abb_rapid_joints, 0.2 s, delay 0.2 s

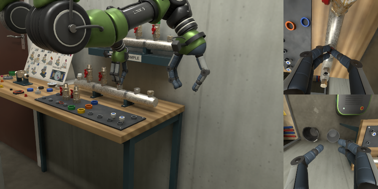R joints 9 -12 120 -39 -95 -111, 378 -335 195, 0 0 -100, -8 100 0, 37, tips 0 -28 146, 12 27 147, -12 27 147. L joints -16 10 80 -17 -53 -152, 578 104 99, 1 0 -100, 100 9 1, 2, tips 0 10 145, 12 -9 146, -12 -9 147. Torso joints 790. Base. Camera -298 -688 375, 77 58 -28, 61 -79 3
T_ROB_R: MoveAbsJ [8.5,-12.3,119.9,-38.8,-95.4,-111.5], vmax, fine, tool0;
T_ROB_R: g_MoveTo 37.1;
T_ROB_R: Set_thumb [0.0,-27.6,145.6];
T_ROB_R: Set_index [11.5,26.6,146.6];
T_ROB_R: Set_middle [-11.5,26.6,146.6];
T_ROB_L: MoveAbsJ [-16.2,9.7,79.9,-17.5,-52.5,-152.4], vmax, fine, tool0;
T_ROB_L: g_MoveTo 1.9;
T_ROB_L: Set_thumb [0.0,10.1,145.3];
T_ROB_L: Set_index [11.5,-9.2,146.5];
T_ROB_L: Set_middle [-11.5,-8.5,146.6];
Set_torso [789.7];
Set_base [0.0,0.0,0.0];

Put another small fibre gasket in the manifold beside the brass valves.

T_ROB_R: MoveAbsJ [8.6,-12.4,120.1,-38.8,-95.4,-111.5], vmax, fine, tool0;
T_ROB_R: Set_thumb [0.0,-27.9,145.6];
T_ROB_R: Set_index [11.5,26.2,147.0];
T_ROB_R: Set_middle [-11.5,26.2,147.0];
T_ROB_L: MoveAbsJ [-18.2,7.5,85.0,-18.3,-56.0,-151.1], vmax, fine, tool0;
T_ROB_L: g_MoveTo 16.9;
T_ROB_L: Set_thumb [0.0,18.3,145.0];
T_ROB_L: Set_index [11.5,-16.2,146.5];
T_ROB_L: Set_middle [-11.5,-16.5,146.6];
Set_base [0.1,0.0,0.0];
